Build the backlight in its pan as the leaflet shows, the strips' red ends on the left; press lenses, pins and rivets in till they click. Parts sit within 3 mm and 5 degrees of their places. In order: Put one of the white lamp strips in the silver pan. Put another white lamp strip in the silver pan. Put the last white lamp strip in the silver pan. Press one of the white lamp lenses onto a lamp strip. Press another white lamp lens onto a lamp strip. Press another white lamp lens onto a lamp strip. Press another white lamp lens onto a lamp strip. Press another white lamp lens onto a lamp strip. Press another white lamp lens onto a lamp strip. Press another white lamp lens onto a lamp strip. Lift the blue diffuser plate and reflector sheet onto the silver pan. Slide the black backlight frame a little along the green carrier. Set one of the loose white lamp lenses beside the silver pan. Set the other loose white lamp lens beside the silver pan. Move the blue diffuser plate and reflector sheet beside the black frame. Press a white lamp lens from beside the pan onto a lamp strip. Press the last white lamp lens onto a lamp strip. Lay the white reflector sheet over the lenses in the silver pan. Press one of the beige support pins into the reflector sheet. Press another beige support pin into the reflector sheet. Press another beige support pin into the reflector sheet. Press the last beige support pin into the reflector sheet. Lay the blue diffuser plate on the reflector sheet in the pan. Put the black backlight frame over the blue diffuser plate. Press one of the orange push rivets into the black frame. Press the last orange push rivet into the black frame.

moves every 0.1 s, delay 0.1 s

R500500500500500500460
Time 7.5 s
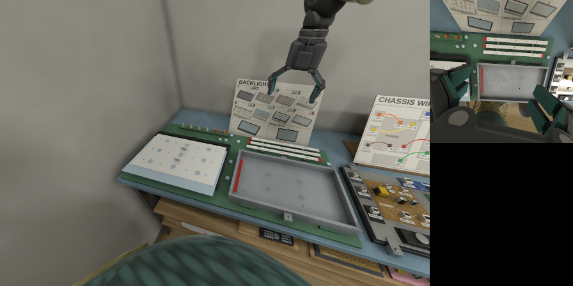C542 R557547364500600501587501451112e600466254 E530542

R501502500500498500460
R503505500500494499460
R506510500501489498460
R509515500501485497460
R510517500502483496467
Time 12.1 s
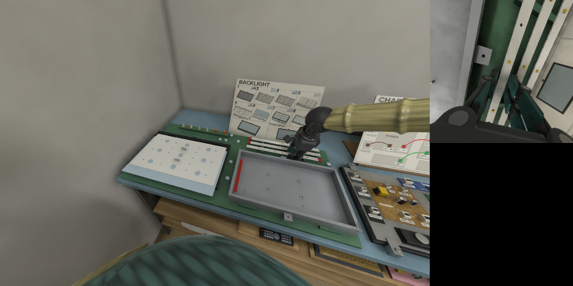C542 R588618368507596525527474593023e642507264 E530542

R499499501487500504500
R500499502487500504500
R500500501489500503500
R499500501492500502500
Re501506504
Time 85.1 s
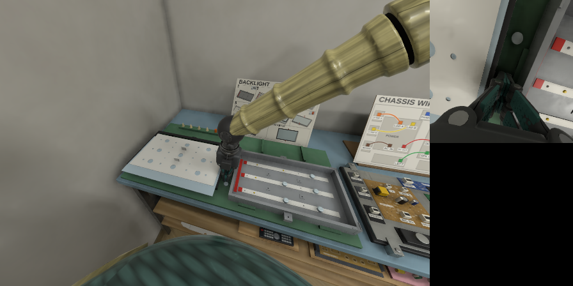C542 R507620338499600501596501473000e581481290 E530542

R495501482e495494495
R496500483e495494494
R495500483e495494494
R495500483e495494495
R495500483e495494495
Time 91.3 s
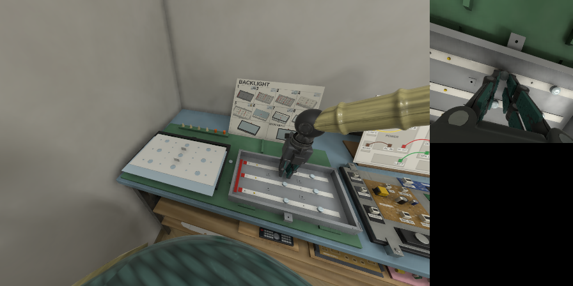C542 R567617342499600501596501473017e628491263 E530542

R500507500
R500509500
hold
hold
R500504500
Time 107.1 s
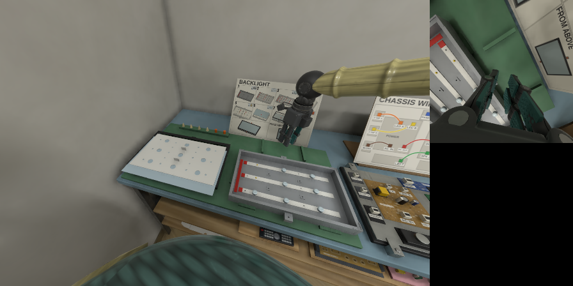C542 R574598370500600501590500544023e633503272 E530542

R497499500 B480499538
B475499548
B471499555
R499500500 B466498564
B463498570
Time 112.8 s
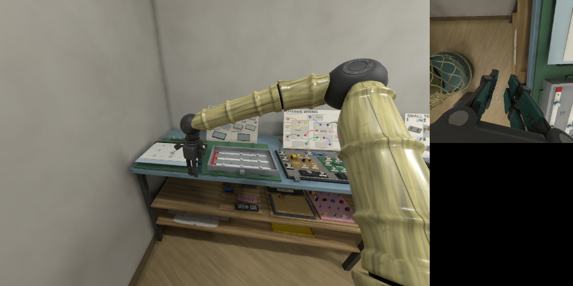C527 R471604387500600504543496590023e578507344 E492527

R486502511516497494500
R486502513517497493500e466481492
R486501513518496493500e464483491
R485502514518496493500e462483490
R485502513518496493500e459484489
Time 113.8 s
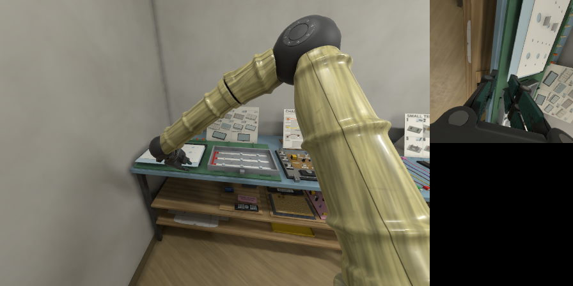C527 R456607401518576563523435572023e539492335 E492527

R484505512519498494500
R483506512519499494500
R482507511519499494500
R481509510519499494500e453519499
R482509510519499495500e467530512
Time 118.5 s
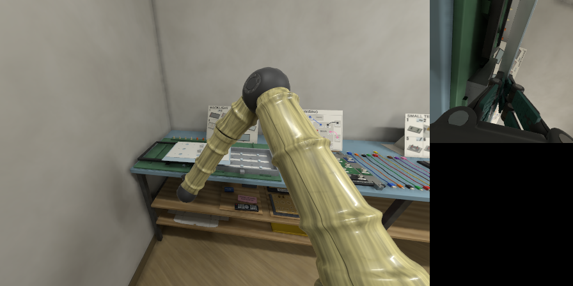C527 R483614417525501597500400501002e528510347 E492527

R552498490
R553500491e530492499
R552499491e532494499
R552499490e531494498
R551499490e530494496
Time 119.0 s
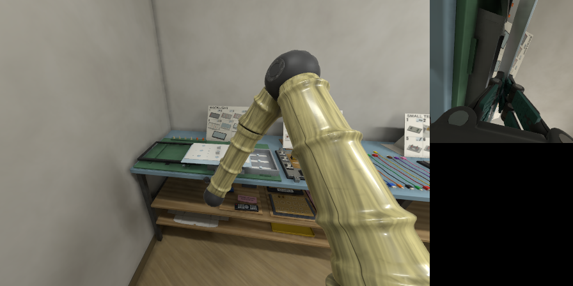C527 R512614412525501597499400501002e542503344 E492527

R551499490e526493495
R551501490e507490492
R548500491e503491493
R537500493
R527500495
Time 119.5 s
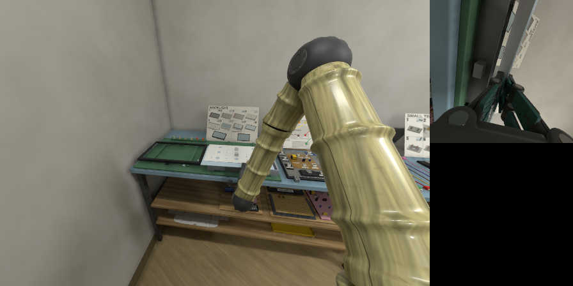C527 R539615407525500597499400501002e553498341 E492527

R514500498
R503499499501501500500
hold
R499499500
R499500500502500501500
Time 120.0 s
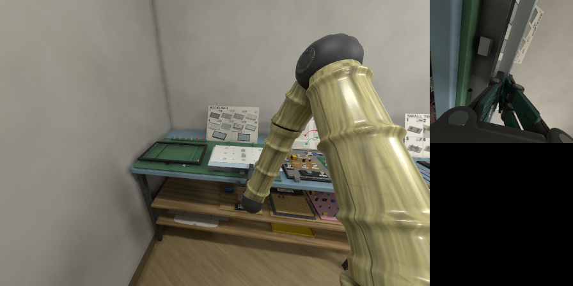C527 R547615406527501596499400501002e556497340 E492527

R497503500
R496506499
R497508499502500500500e489508508
R499508500e483507507
R499507500e481504505
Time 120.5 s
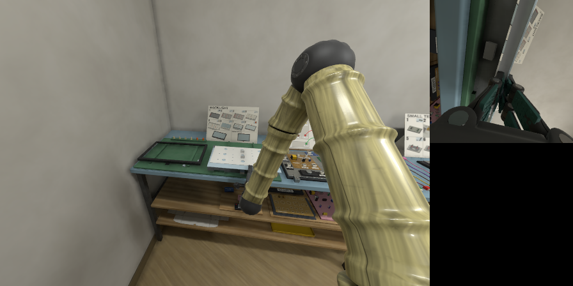C527 R545618406527500596500400500002e554500342 E492527

R499505500e483503503
Re489502502
hold
hold
hold
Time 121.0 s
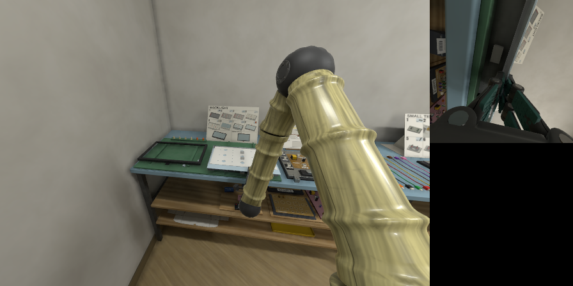C527 R545620406527499596500400499002e547502344 E492527

R500500500499500500516
hold
hold
hold
R498500494e489499499
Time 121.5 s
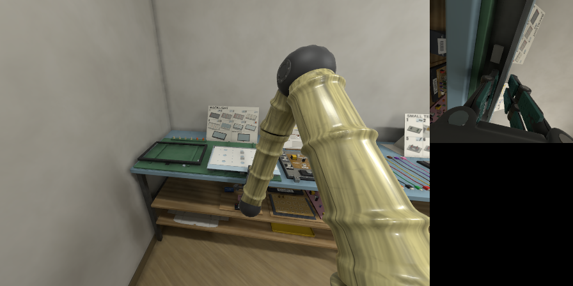C527 R545620406527500596500400500022e547501343 E492527

R496500485e473498497
R493499477e469498495
R491500472e461498493
R493495473499502501500e467491488
R494486479497504505500e491477480
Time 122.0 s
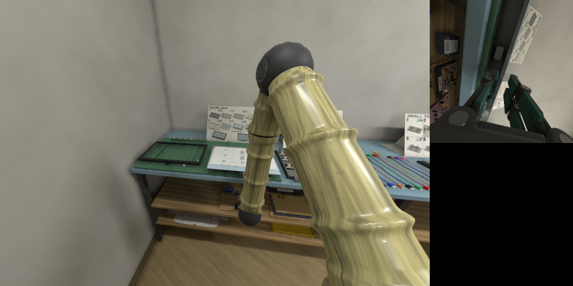C527 R542621396526501596500400501022e534500341 E492527

R497477487494507509500e516463470
R501471495492510511500e532455460
R497472502491511512500
R489479507491510513500
R483487513491510513500
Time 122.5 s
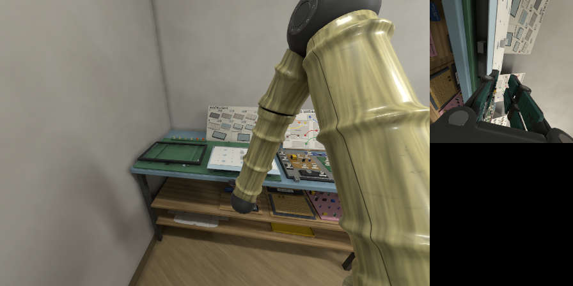C527 R540608392540519590519403512022e541482325 E492527

R479493517491510513500
R475496518491510513500
R474496518492510514500
R475496518492510514500
R475496518491510513500e513504505
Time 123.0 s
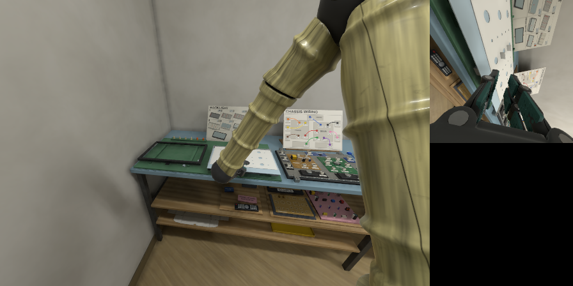C527 R528604401548544576546414520022e549476318 E492527

R475496518491510513500e513506509
R475497518491510513500e512508511
R475496519492510513500e511511513
R475497518492510513500e511513515
R475497518492510513500e510515516
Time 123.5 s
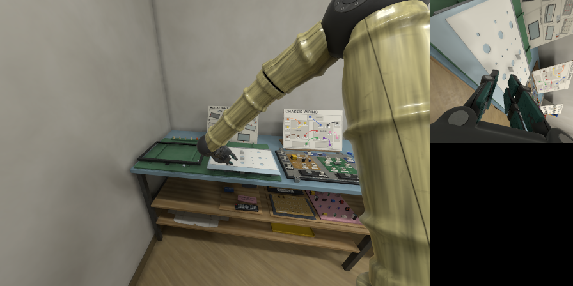C527 R514602411548567557570432522022e554480323 E492527

R474498518491510513500e508517518
R473498518492510513500e507519520
R471499518492510513500
R471500518492510513500
R470500518492510513500
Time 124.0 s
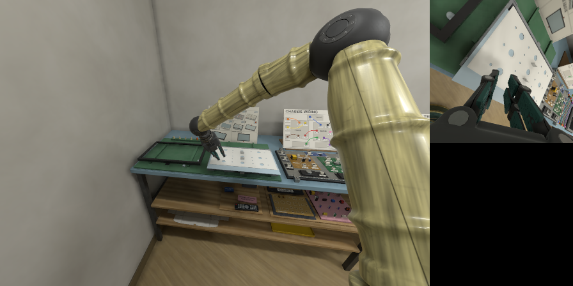C527 R499601420538585535588454516022e557490333 E492527

R470501517492510513500e500525522
R470501517492510513500
R470501518492510513500
R469500518492510514500
R469500517492510513500e495528519
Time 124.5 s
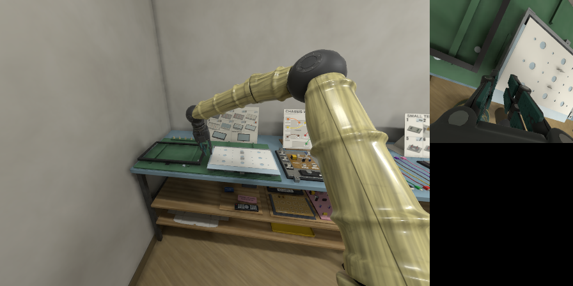C527 R482601430520597514598479502022e555503345 E492527

R471501517492510513500
R474501515493509511500
R480500511495506508500
R488500506498504505500
R496500502500502503500
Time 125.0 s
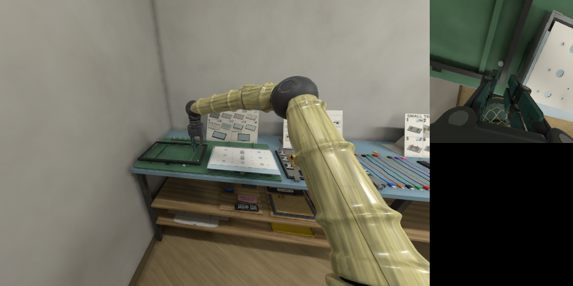C527 R469601438502600499599498488022e550517354 E492527

hold
R500499500
hold
R498500500500498500512
R494501499500494500500
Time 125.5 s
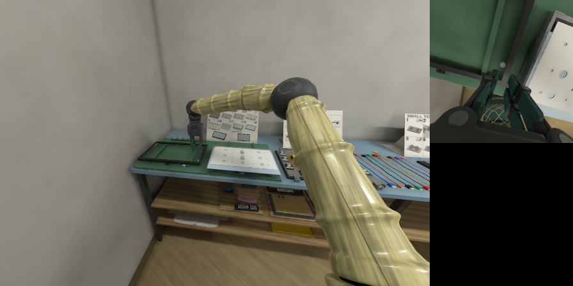C527 R469602438500600499599499488022e550518354 E492527

R489503499500490500500
R484504499500485500500
R481504500500482500500e490512506
R480505499500481500500
R480506499500481500500
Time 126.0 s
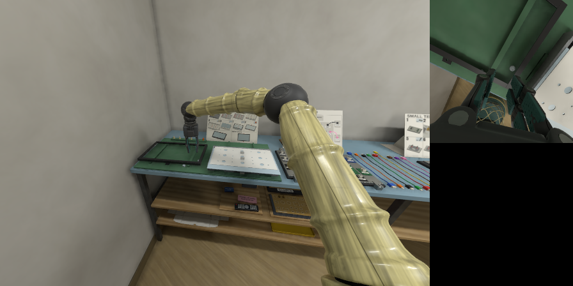C527 R461603438501600499599500513034e546521356 E492527

R480504499500482500500
R479505499500482500500
R480505499500481501500
R480505499500481501500e489513505
R480505499500481500500e488514504
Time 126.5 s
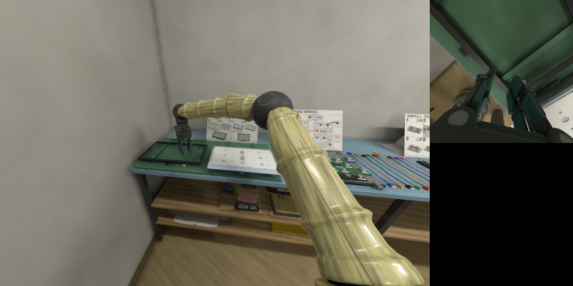C527 R450606437500600499588500548034e538527358 E492527

R480505499500481500500
R480505499500481500500
R480504499501482501500
R480504499501482501500
R481505499500481500500
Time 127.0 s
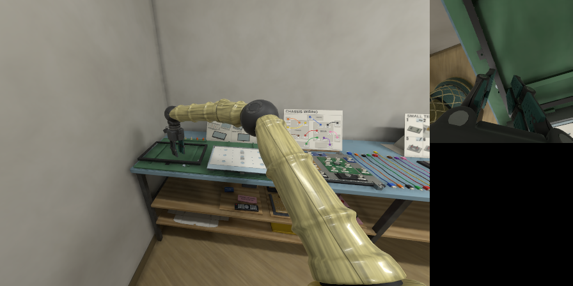C527 R439609437500600500566500575034e530533360 E492527

R480506499500481500500
R479505500500481500500e484514501
R480504499500481500500e484514501
R481505499500482500500e484513500
R480504499501482501500
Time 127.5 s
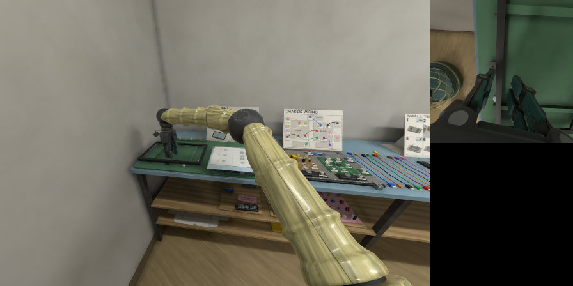C527 R428612437501600499534500594034e521540360 E492527

R482504499500484501500
R487503499500488500500
R493502499500493500500
R497501499501497500500
hold
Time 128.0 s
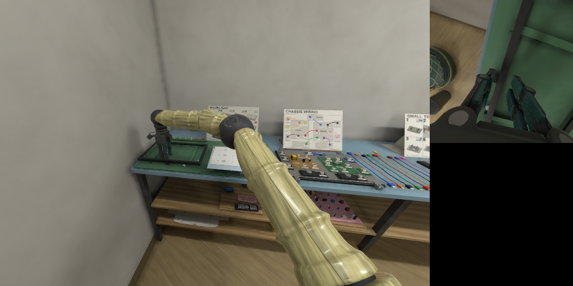C527 R421613436500600499512501599034e513545360 E492527

R500499500500500500500
hold
R500500500
R501503499500500500492
R504508499501501500500
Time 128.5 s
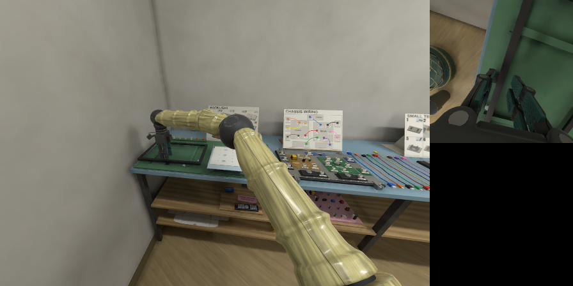C527 R421613436500600500512500599034e513545360 E492527

R506512500
R505513500
R503513500
R501512499
R500508499
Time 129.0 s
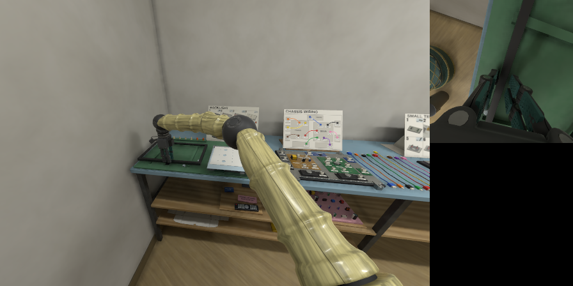C527 R423620436500600501513499599026e516546361 E492527

hold
hold
R500499500500500500483
hold
hold
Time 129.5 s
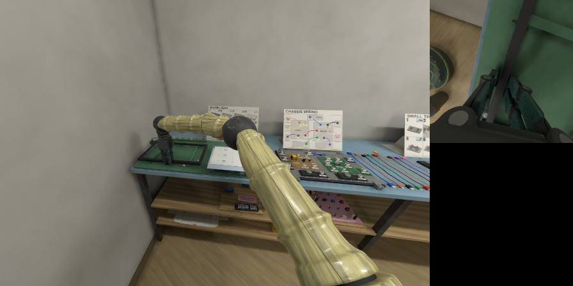C527 R423621436500600501513499599018e516546361 E492527

hold
hold
R501499495501500500493
R503499490e512493501
R504500487500500500500e515494501
R504500487
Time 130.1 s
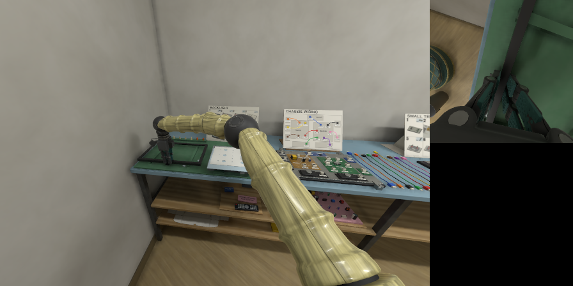C527 R424621434500600501513499599016e518545361 E492527

R504499487
R503499486
R504499486500501500500
R504500487
R503502491501500500500
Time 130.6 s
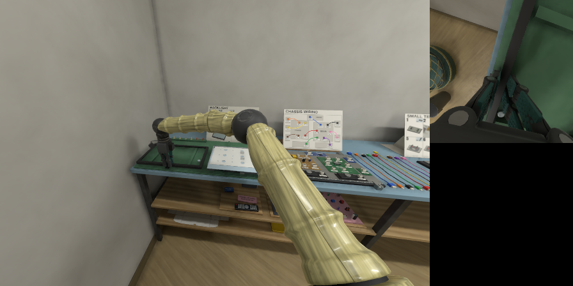C527 R426622427500600501513499599016e524540361 E492527

R501505495503500500500
R500506499503500500500
R500505500503500500500
R500503500
hold
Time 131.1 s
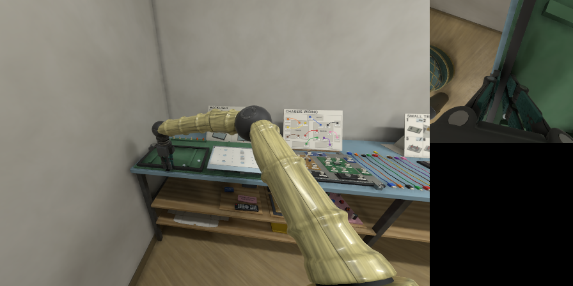C527 R427624424500600505514495599016e526538361 E492527

hold
R500500500500500500510
R500500500500500500508
hold
hold
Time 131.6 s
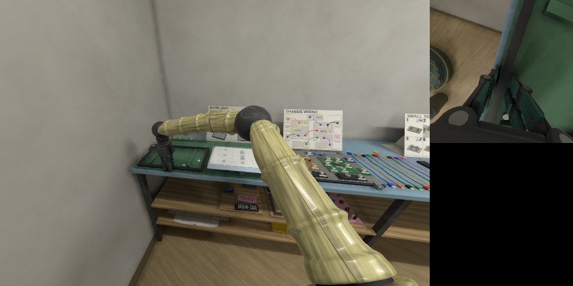C527 R427624424500600505514495599024e526538361 E492527

R500498499
R500492499e502498500
R501483500e503495499
R507475503e507491498
R515472506499499500500
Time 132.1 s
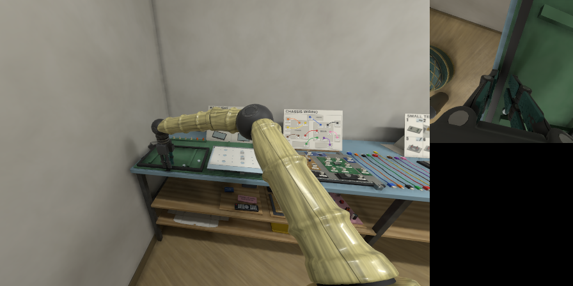C527 R427619424500600505514495599024e527536361 E492527

R527484511497499500500
R535499514496499500500
R531507513497500500500
R521505508498500500500e515506504
R509501503
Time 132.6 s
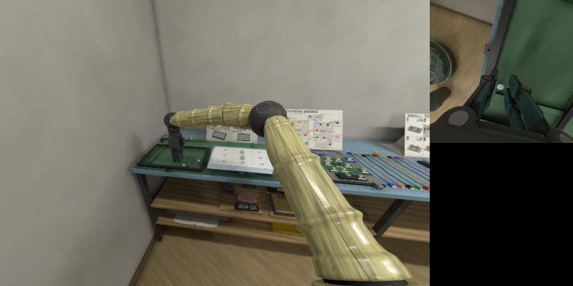C527 R442615430500600501513499599024e537534361 E492527

hold
hold
hold
R501505501
R502512502
R501519501
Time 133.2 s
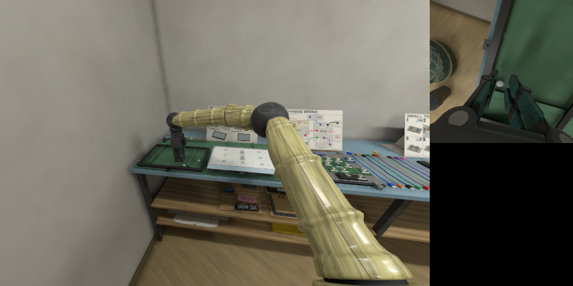C527 R443616431500600500512500599024e539536362 E492527

R500522500
R500518499
R500512500e501508503
R500506500
hold
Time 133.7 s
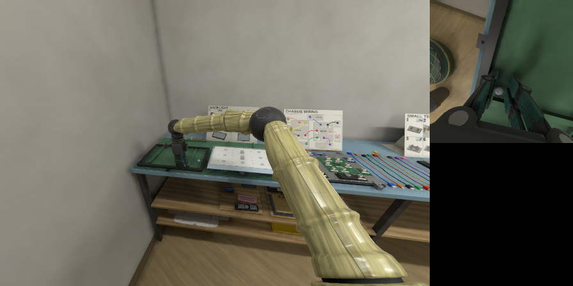C527 R444625431500600500512500599024e539540364 E492527

hold
R500501500499500500484
hold
hold
hold
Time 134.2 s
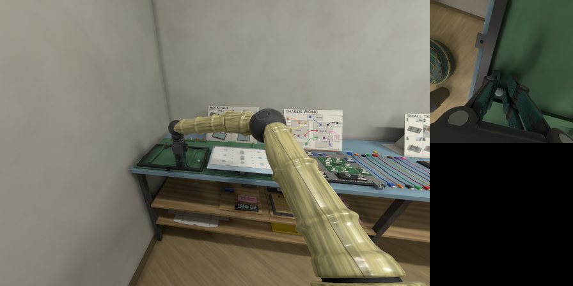C527 R444626432500600499512501599017e539541364 E492527

hold
hold
R499491499
R500480499501501500500
R507468503501503500500
R517465508500507500500e512485495
